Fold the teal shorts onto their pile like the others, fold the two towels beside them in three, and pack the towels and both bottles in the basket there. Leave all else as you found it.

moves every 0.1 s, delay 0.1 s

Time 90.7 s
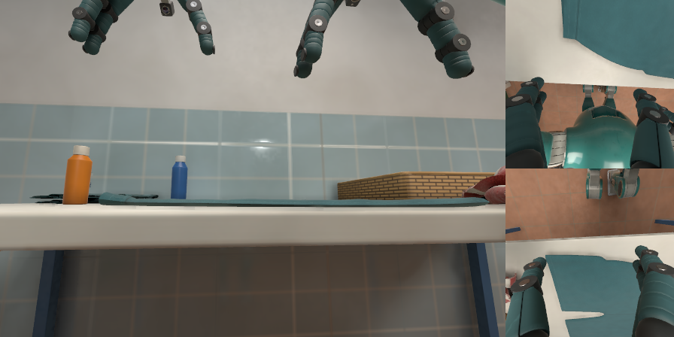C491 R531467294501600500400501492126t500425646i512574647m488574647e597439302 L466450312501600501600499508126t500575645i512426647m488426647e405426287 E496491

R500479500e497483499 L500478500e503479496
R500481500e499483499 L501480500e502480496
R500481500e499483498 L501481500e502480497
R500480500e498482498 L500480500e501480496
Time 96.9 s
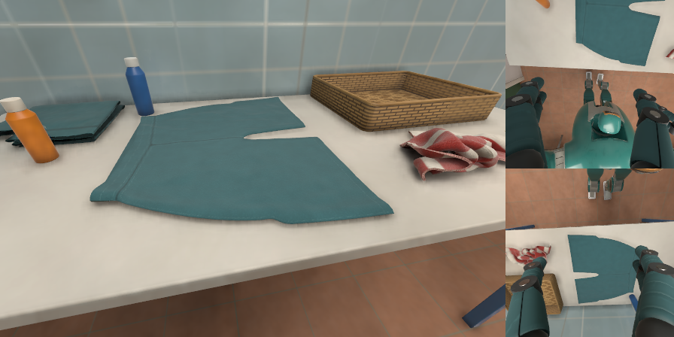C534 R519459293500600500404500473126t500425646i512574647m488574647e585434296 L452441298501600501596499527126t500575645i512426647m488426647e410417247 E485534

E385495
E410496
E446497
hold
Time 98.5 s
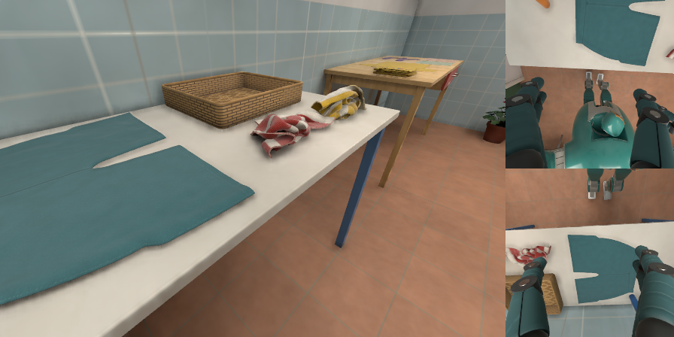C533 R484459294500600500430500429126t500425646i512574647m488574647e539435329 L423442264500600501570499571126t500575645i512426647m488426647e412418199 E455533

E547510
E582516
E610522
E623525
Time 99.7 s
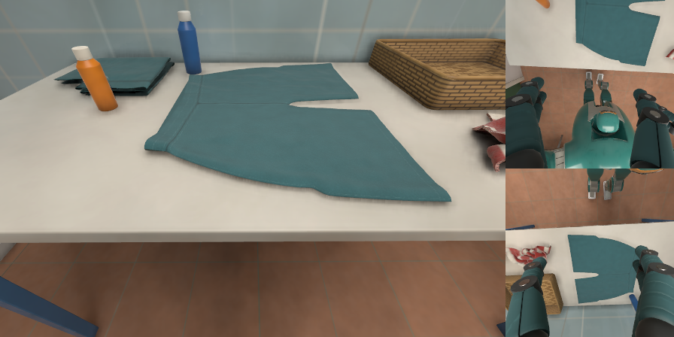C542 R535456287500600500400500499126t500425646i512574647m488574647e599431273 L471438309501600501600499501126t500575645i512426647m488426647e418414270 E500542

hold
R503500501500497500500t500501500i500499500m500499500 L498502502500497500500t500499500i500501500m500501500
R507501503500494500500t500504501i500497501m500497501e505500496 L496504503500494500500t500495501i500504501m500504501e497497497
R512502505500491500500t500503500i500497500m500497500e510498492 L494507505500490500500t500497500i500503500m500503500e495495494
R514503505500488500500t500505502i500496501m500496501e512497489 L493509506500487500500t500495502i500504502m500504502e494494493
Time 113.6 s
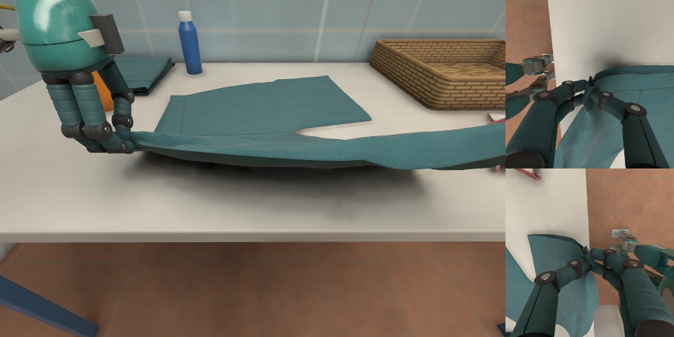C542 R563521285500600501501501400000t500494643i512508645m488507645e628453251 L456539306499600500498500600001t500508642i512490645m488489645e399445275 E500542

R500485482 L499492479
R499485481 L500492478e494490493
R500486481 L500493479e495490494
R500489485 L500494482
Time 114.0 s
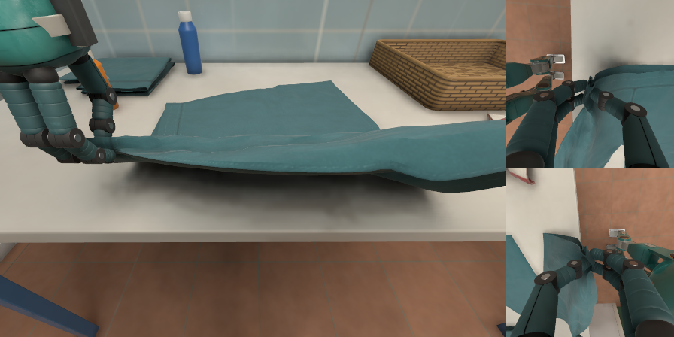C542 R563513276500600501501501400000t500494643i512508645m488507645e630448245 L456535296499600500498500600001t500508642i512490645m488489645e396440272 E500542

R500493489 L500496487
R500495494 L500497494
hold
hold
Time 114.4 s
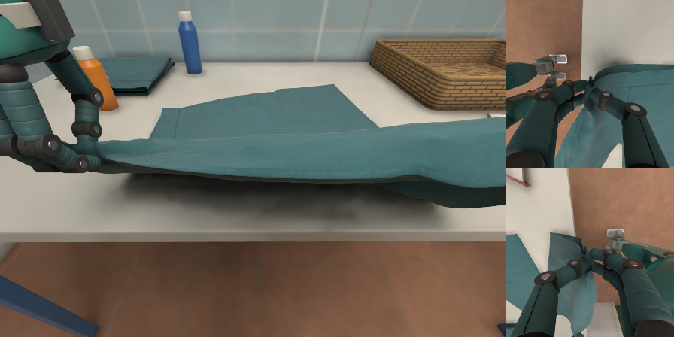C542 R563511273500600500501500400000t500494643i512508645m488507645e631446243 L456533293499600500498500600001t500508642i512490645m488489645e395438271 E500542

hold
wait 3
B504500500
B514500500
L500501501 B528500500
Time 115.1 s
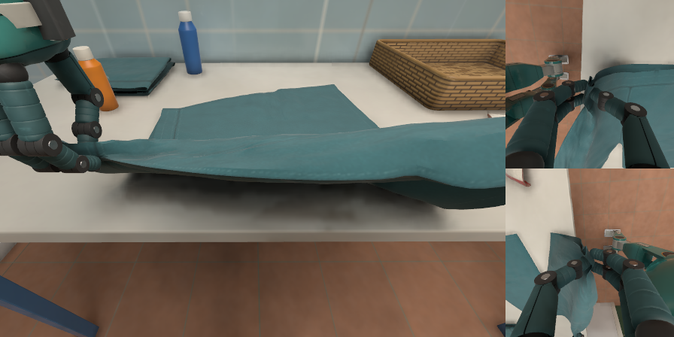C542 R563511273500600500501500400000t500494643i512508645m488507645e631447245 L456533293499600500498500600001t500508642i512490645m488489645e395439273 E500542

B542500500
B553500500
B558500500
B558500500
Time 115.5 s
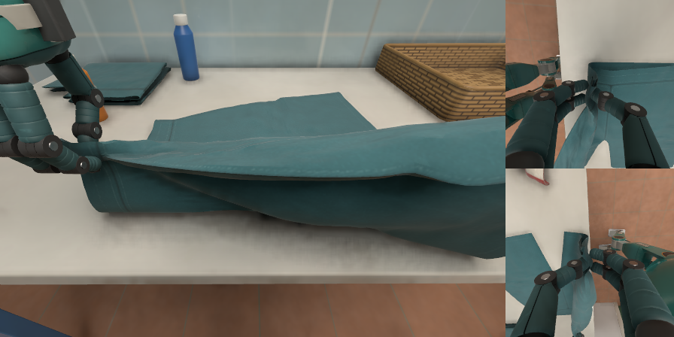C542 R563511273500600500501500400000t500494643i512508645m488507645e631447244 L456533293499600500498500600001t500508642i512490645m488489645e395439271 E500542

B554500500
B545500499
B533500499
B518500500
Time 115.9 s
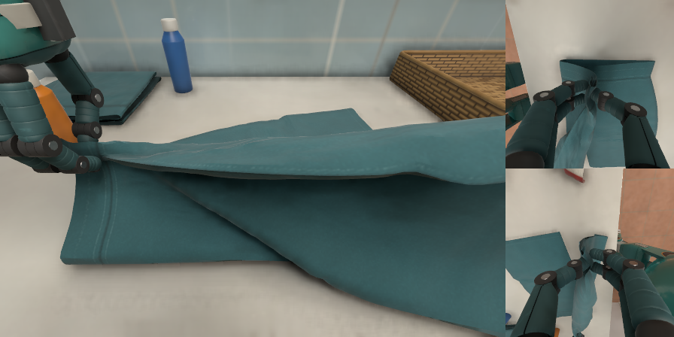C542 R563511273500600500501500400000t500494643i512508645m488507645e631446244 L456534292499600499498501600001t500508642i512490645m488489645e395438271 E500542

hold
hold
hold
hold
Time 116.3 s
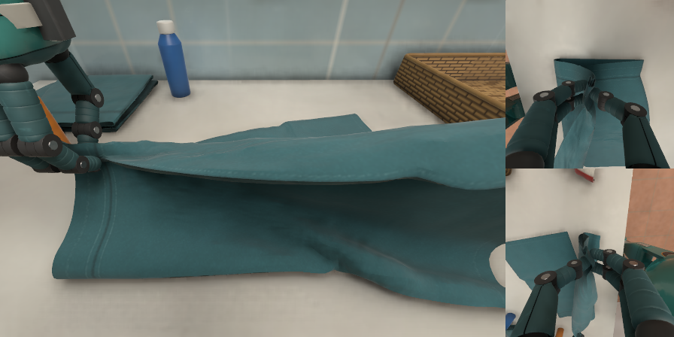C542 R563511273500600500501500400000t500494643i512508645m488507645e631447244 L456533293499600500498500600001t500508642i512490645m488489645e395439271 E500542

hold
hold
hold
hold
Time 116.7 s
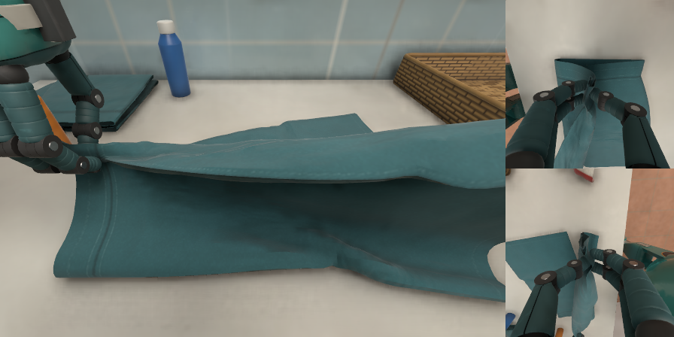C542 R563511273500600500501500400000t500494643i512508645m488507645e631446243 L456533293499600499498500600001t500508642i512490645m488489645e395439271 E500542

hold
hold
hold
hold
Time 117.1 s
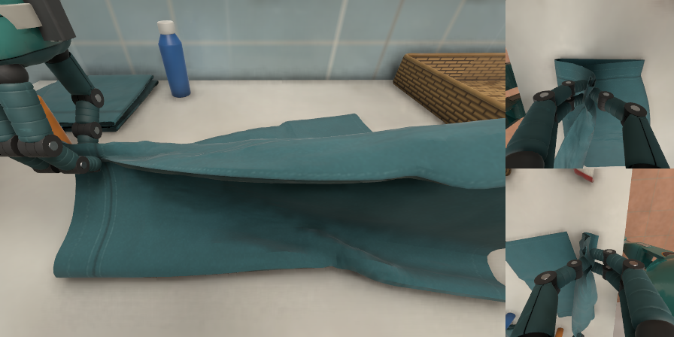C542 R563511273500600500501500400000t500494643i512508645m488507645e631446243 L456533293499600500498500600001t500508642i512490645m488489645e395439271 E500542

hold
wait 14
R500500506 L500500501
R499500513 L499500502500500499500
R498500521 L499500504500500498500
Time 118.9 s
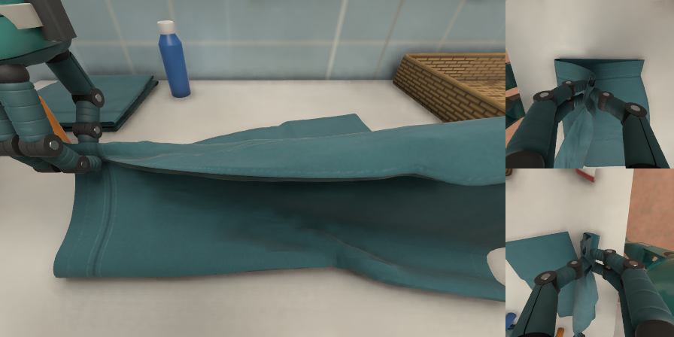C542 R563511275500600500501500400000t500494643i512508645m488507645e630447244 L456533293499600500498500600001t500508642i512490645m488489645e395439271 E500542

R498500526 L498500505500500498500
R498501528 L498500505500500498500
R498501528 L499500505500500498500
R498501527 L499500505500500498500
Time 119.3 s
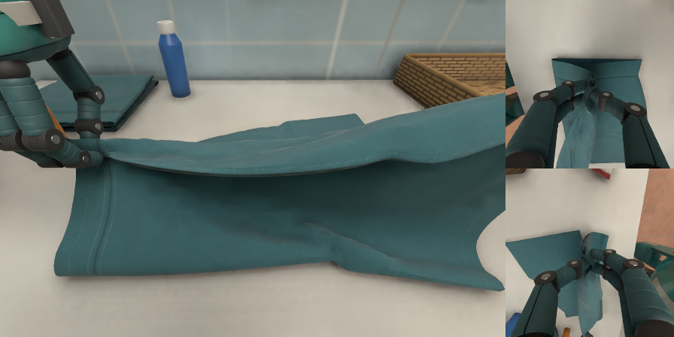C542 R561511287500600500501500400000t500494643i512508645m488507645e627450252 L455534295503600499498501600001t500508642i512490645m488489645e393440270 E500542

R498501527 L499500505501500498500
R498502526 L498501505501500497500
R498502526 L498501505
R498502526 L498501505500500498500
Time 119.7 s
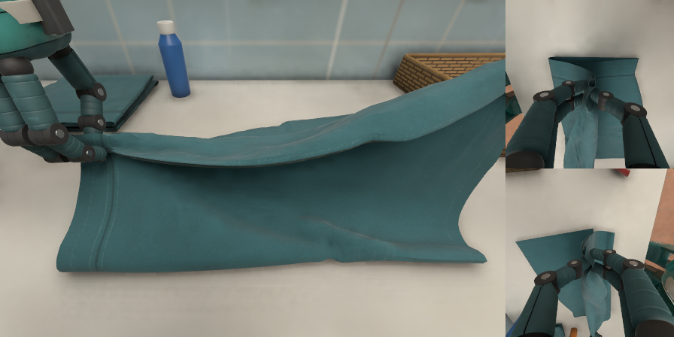C542 R560512299500600500501500400000t500494643i512508645m488507645e623453258 L455534297506600500498500600001t500508642i512490645m488489645e392440269 E500542

R498502526 L499501505500500498500
R497503525e489501514 L499501506500501497500
R497503524 L499501506500501497500
R498506524 L498502506500500496500
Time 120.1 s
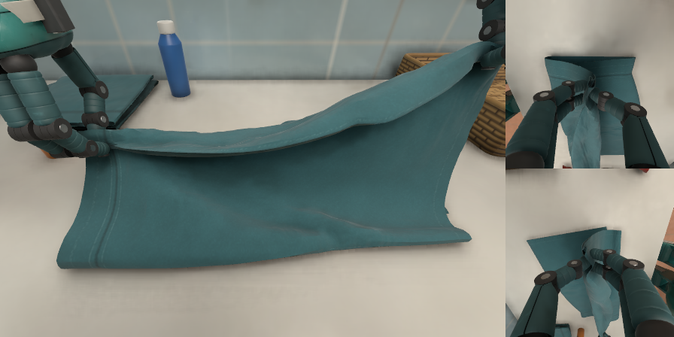C542 R559513309500600500501500400000t500494643i512508645m488507645e619454263 L454534299510600500499500600001t500507642i512490645m488489645e391441268 E500542

R498509524 L499503506500500496500
R498513524 L499505505500500496500
R497514524 L499505506500500496500
R497515523500500499500 L498506506500500496500
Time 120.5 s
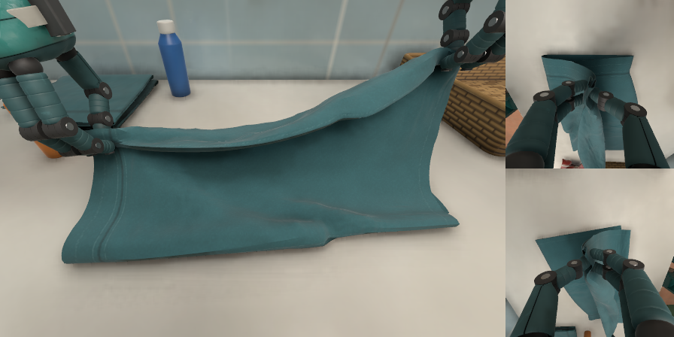C542 R558518321499600500501500400000t500494643i512508645m488507645e612458270 L454536302516599500499500600001t500507642i512490645m488489645e388444267 E500542

R497517522 L499507506501500496500
R498518522 L499507506501500496500
R498518521501500500500 L499507505500500496500
R498518520 L499507505500500495500
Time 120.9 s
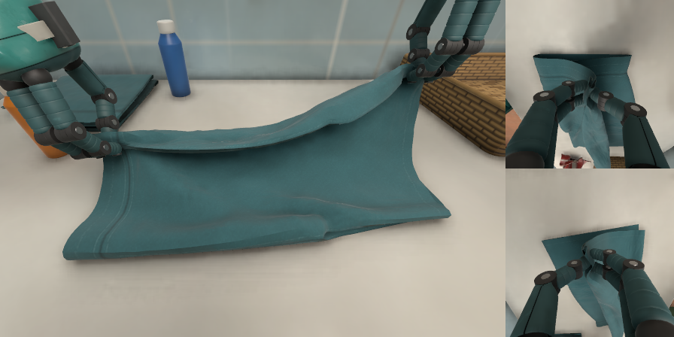C542 R556526330500600499501499400000t500494643i512508645m488507645e606463275 L453539305522598500499500600001t500507642i512490645m488489645e387447267 E500542

R498518520 L498507505500500495500
R498518519 L498507505500500496500
R498519518 L499508505500500496500
R498520518 L499509505500500495500
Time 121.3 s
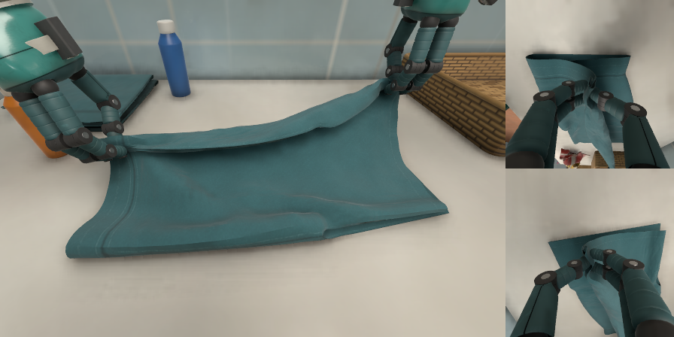C542 R555534339500600499501499400000t500494643i512508645m488507645e599468280 L453542307528596500499500600001t500507642i512490645m488489645e385450266 E500542

R499520516 L498509505500500495500
R499517512 L499507504501500496500
R499513509 L500505502500500497500
R500506505
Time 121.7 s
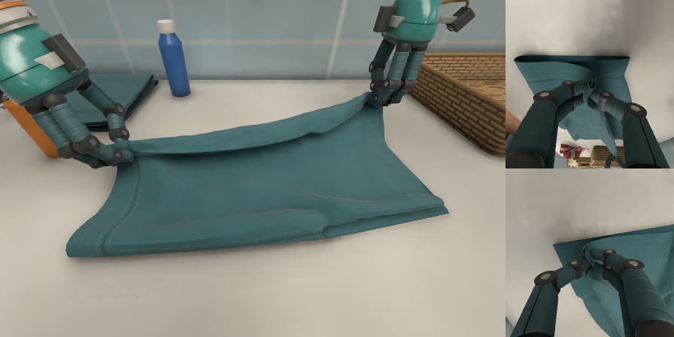C542 R555542345500600500501500400000t500494643i512508645m488507645e593472282 L453545309534594500499500600000t500507642i512490645m488490645e384454265 E500542

hold
R500500500
hold
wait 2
R500501501 L500501501499500502500
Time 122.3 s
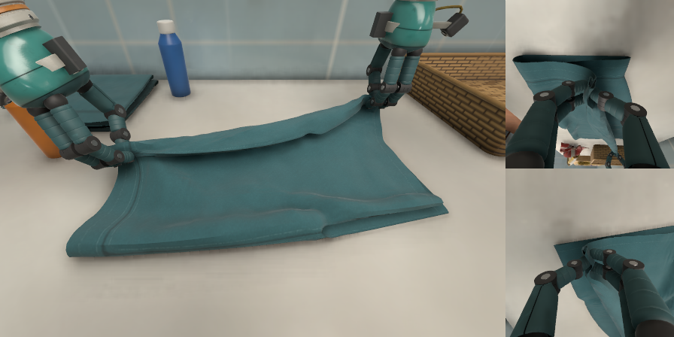C542 R555542345500600500501500400000t500494643i512508645m488507645e593473282 L453546309534594500499500600000t500507642i512490645m488490645e384454265 E500542

R501503501 L500502501497500504500
R501506502 L500504502495501506500e514497511
R501508502 L500505502494501508500
R501508502 L500505503494502510500
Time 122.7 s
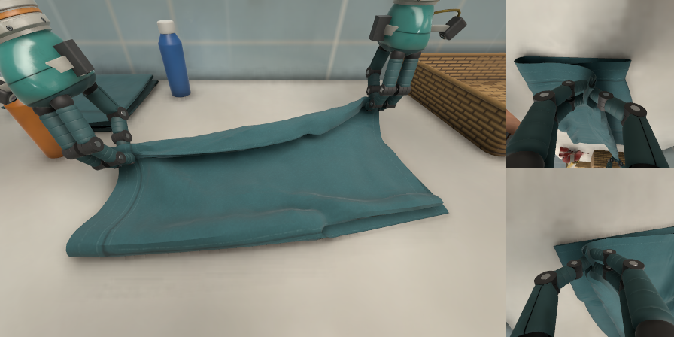C542 R555544345500600500501500400000t500494643i512508645m488507645e592474282 L453547309529596496499505600000t500507642i512490645m488490645e387454268 E500542

R501509502500500499500 L500506502493502510500
R501508503 L501505503494501509500
R501507502 L500505503494501509500
R501508502 L500506502493501510500
